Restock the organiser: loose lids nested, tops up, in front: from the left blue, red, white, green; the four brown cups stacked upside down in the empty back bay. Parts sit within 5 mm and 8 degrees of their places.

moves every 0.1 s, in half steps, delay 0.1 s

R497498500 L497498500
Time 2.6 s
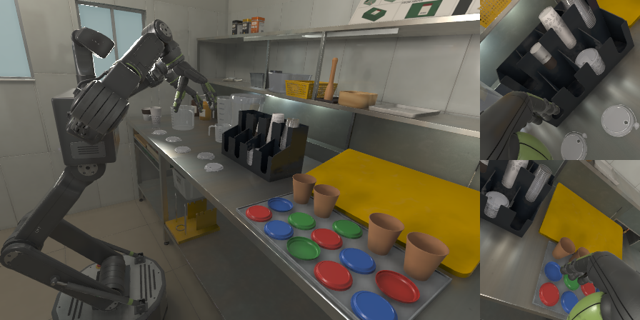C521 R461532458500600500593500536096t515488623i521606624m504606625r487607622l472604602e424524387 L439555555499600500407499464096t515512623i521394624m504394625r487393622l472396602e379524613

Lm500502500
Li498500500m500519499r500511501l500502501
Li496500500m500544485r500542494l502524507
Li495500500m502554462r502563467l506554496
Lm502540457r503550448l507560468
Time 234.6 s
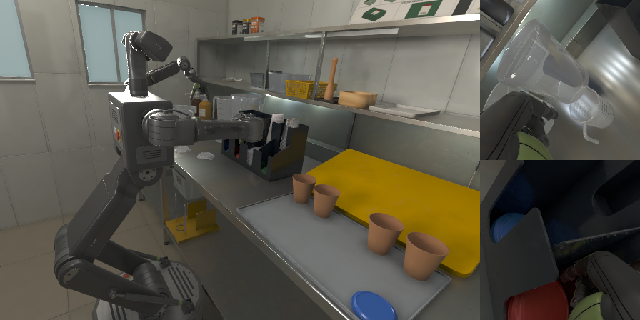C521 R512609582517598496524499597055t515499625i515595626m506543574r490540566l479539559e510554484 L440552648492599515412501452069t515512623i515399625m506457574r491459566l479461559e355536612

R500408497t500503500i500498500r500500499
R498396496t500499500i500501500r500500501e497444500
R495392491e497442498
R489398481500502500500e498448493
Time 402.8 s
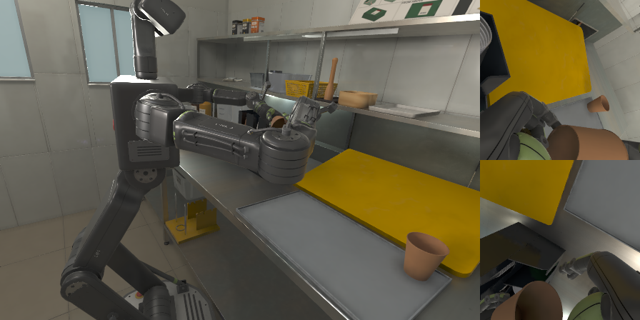C521 R545552477475507597527596500096t515488623i524605624m506606625r490540566l479539559e517537361 L540554514500519402409459492038t515491625i515421626m506457570r490459562l478461557e442537578

R530468463487484482500 L478440541529506495500
R542464470483480479500 L471432546535508497500
R548470472480476477500 L467432551538508497500
R552476470482476475500 L465436554539508496500
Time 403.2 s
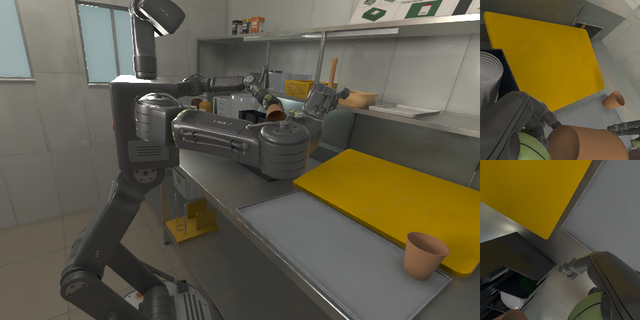C521 R551547470465520592539592495096t515488623i524605624m506607625r490540566l479539559e518534362 L535543523497539408408463487038t515491625i515421626m506457570r490459562l478461557e439529579

R552480467482476475500 L463440555538508494500e483450499
R552484464482478475500e513470531 L462444557538508494500
R550486463480478474500 L463450560539508496500
R548488462480476474500 L463452562539508496500
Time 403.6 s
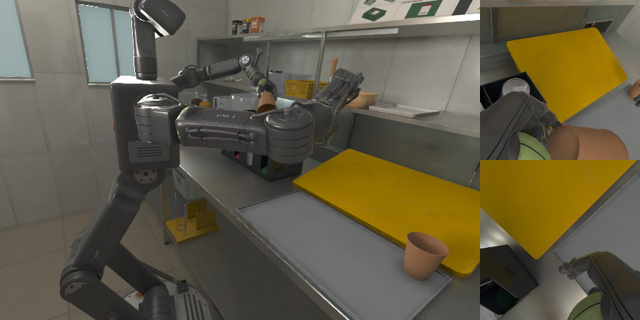C521 R563544462456540581556582491096t515488623i524605624m506607625r490540566l479539559e521529368 L528532536494564423406471483038t515491625i515421626m506457570r490459562l478461557e435519579

R546492462482476475500 L463458562538508497500
R545494459482478475500 L463464565538508497500
R542494457480478474500 L465470567538508494500
R539494454480476474500 L463476568538508494500e480478499
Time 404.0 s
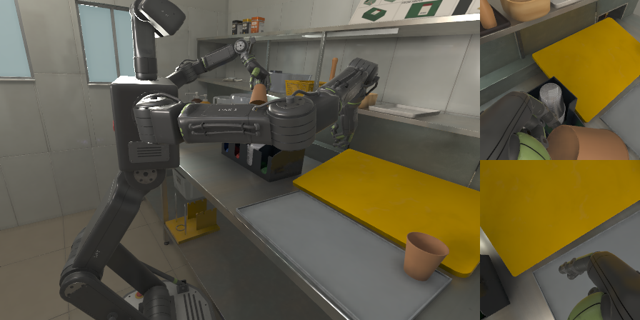C521 R574544452452561563574567491096t515488623i524605624m506607625r490540566l479539559e523523374 L520524553493585448404481481038t515491625i515421626m506457570r490459562l478461557e430513579

R533496452482476475500 L464482571539508496500
R530498450482476475500 L467488571539508496500
R527500447482478475500 L469496570538508497500
R522498446482478475500 L471500572538508497500
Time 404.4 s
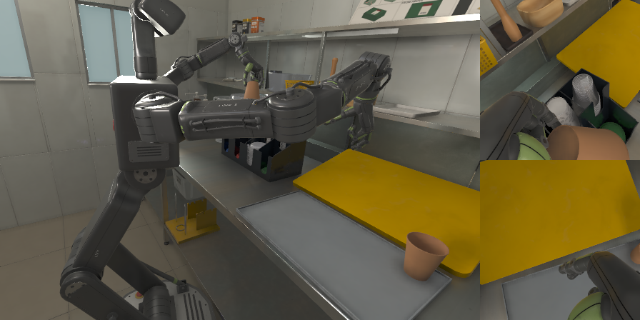C521 R581544440456578545586551497096t515488623i524605624m506607625r490540566l479539559e522520375 L513522570494596474402489483038t515491625i515421626m506457570r490459562l478461557e425510580

R515500446482476475500 L474506574539508496500
R509502443480476474500 L477514577539508496500
R505504440480476474500e485494465 L482520580537506496500
R502504440482476475500 L487526584534506496500e478512505
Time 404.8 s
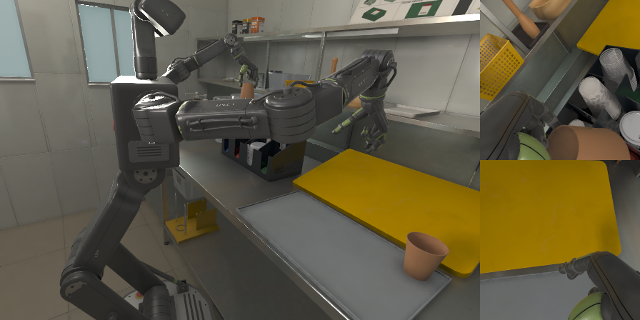C521 R584545428466591525594534506096t515488623i524605624m506607625r490540566l479539559e520519369 L509525588497600502401497487038t515491625i515421626m506457570r490459562l478461557e420513581

R496504441482478475500 L497532590528506497500
R493504441482478475500 L510534593520504498500
R489506440482476475500 L526536590
R486506440480476477500 L536528580504500498500
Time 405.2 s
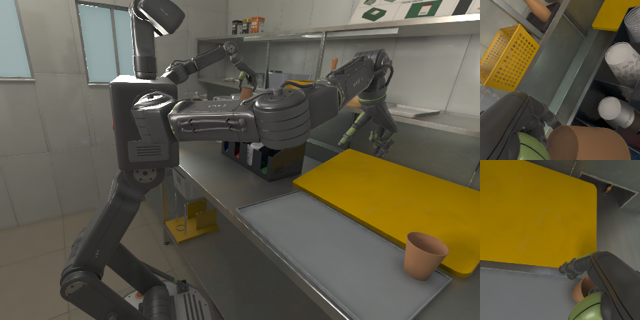C521 R584547414481598507597517519096t515488623i524605624m506607625r490540566l479539559e514520358 L512533609498599516401500490038t515491625i515421626m506457570r490459562l478461557e422515581

R481508441480476477500 L533520557
R478508438483478476500 L527512534
R472508436483478476500 L513502513
R470508432483480479500
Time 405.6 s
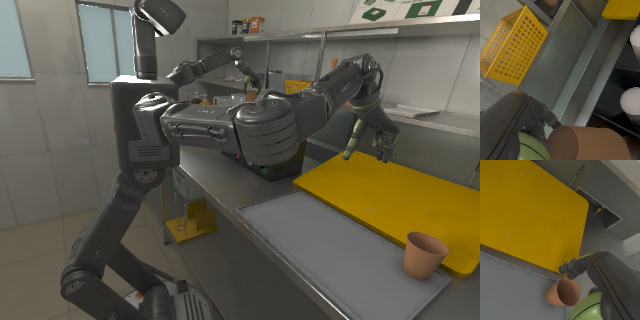C521 R581549403497600493595505532096t515488623i524605624m506607625r490540566l479539559e508523349 L518537618498599517401500489038t515491625i515421626m506457570r490459562l478461557e429515580

R468508428488486486500
R468510428493492492500
R473508440498496496500
R481506457
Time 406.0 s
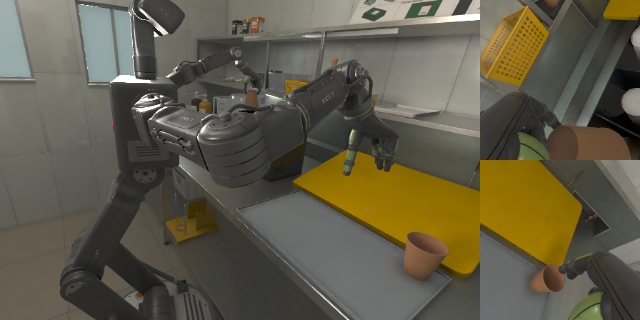C521 R574551386508599485592499540096t515488623i524605624m506607625r490540566l479539559e493528335 L517536618499599517401501489038t515491625i515421626m506457570r490459562l478461557e429515580

R489502478
hold
R498498499
hold
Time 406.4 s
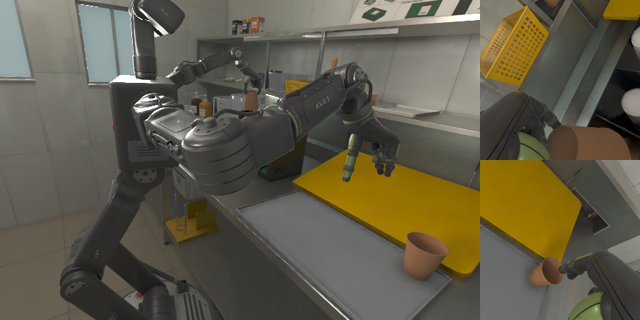C521 R573552383508599485591499540096t515488623i524605624m506607625r490540566l479539559e491528334 L518536618499599517401501489038t515491625i515421626m506457570r490459562l478461557e429515580

L498498499
L500502500
L503508502
L505522504
L505534504
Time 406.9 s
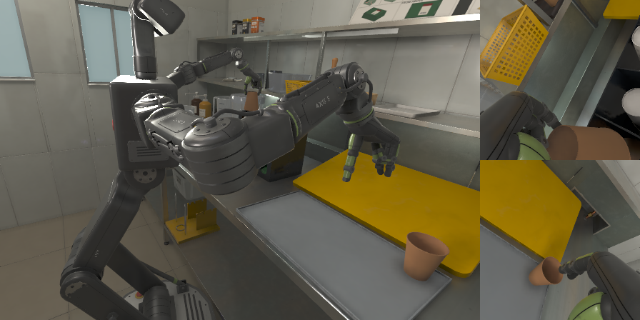C521 R573552383508599485591499540096t515488623i524605624m506607625r490540566l479539559e491528334 L518537618499599517401501489038t515491625i515421626m506457570r490459562l478461557e430515580

L500548503
L499556502
L497562500e485518506
L498560499
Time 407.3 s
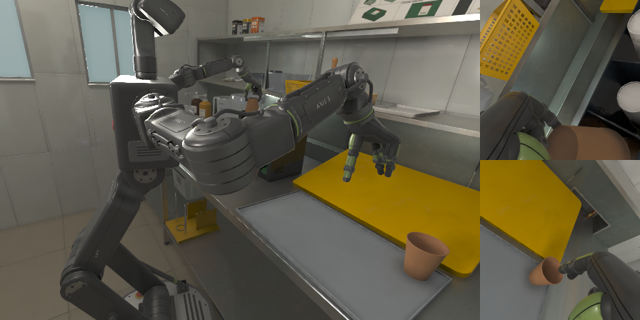C521 R573552383508599485591499540096t515488623i524605624m506607625r490540566l479539559e491528334 L519549619499599517401501489038t515491625i515421626m506457570r490459562l478461557e428520581

L497558498
L497558498
L498548499
L497540500
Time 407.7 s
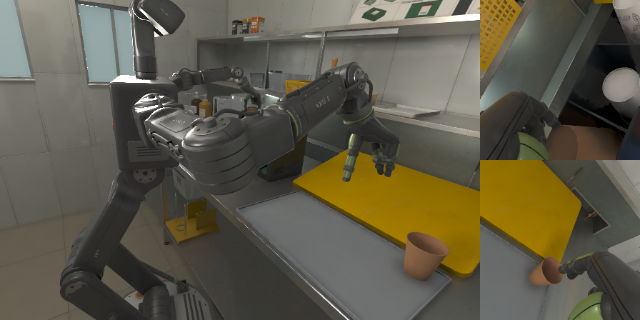C521 R573552383508599485591499540096t515488623i524605624m506607625r490540566l479539559e491528334 L519562619499599517401501489038t515491625i515421626m506457570r490459562l478461557e425525582

L498532499
L498524499
L498516499t501497500i501504500
L497512500
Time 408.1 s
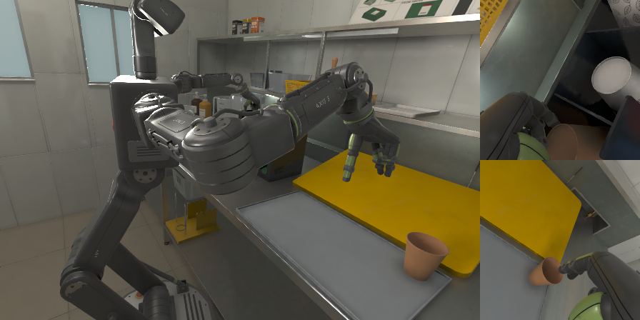C521 R573552383508599485591499540096t515488623i524605624m506607625r490540566l479539559e491528334 L519568619499599517401501489038t515492625i515421626m506457570r490459562l478461557e425527583

hold
hold
hold
hold
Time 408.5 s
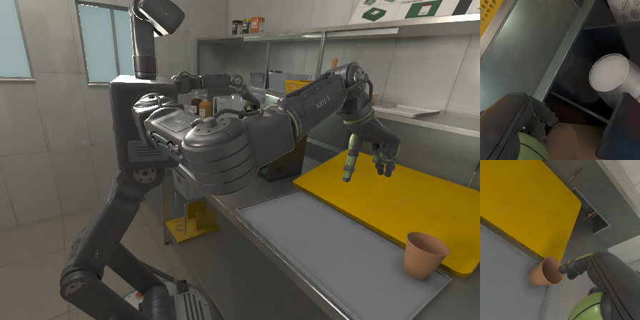C521 R573552383508599485591499540096t515488623i524605624m506607625r490540566l479539559e491528334 L519570619499599517401501489039t515493624i515421626m506457570r490459562l478461557e425527583

L497502498502500501500t501497500i500503500
Lt500499500i500501500
Lt500501500i500499500
L497496500t500503500i500497500
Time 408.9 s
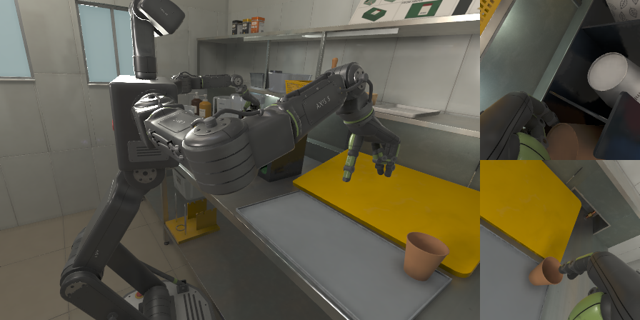C521 R573552383508599485591499540096t515488623i524605624m506607625r490540566l479539559e491528334 L519570619499598518401500490040t515493624i515420626m506457570r490459562l478461557e425527583

L497494500t500505500i500495500
L498490499t500506500i500490500m500500502r500500502l500500501
L498486499t500501500i500493500m500500503l500500502
L500480497m500500503r500500502
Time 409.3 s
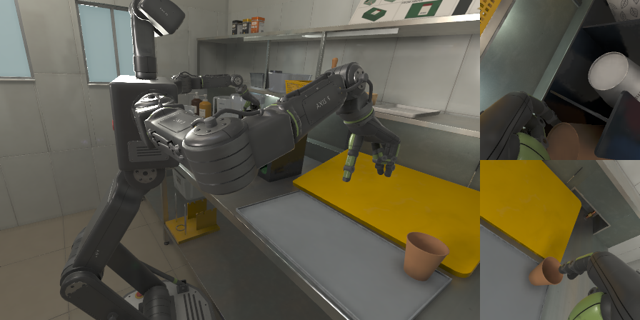C521 R573552383508599485591499540096t515488623i524605624m506607625r490540566l479539559e491528334 L519569619498598518401500489050t515499624i515411626m506457571r490459563l478461557e425527583

L498462499r500500502l501500502
L495444496
L486434489m500500501
L472434480e482476501
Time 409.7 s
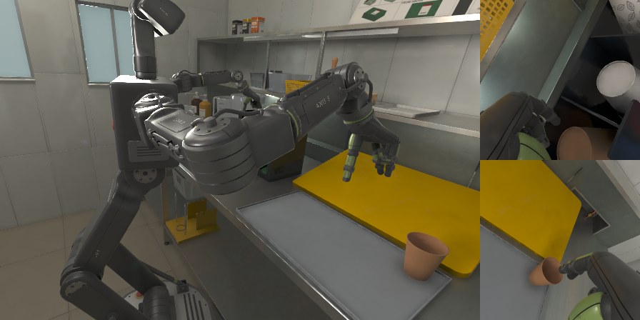C521 R573552383508599485591499540096t515488623i524605624m506607625r490540566l479539559e491528334 L519561619498598518401500490049t515497624i515410626m506457574r490459566l479461559e425524582

L449446467
L431462455500498500500
L417478447500494500500
L414488444499490502500
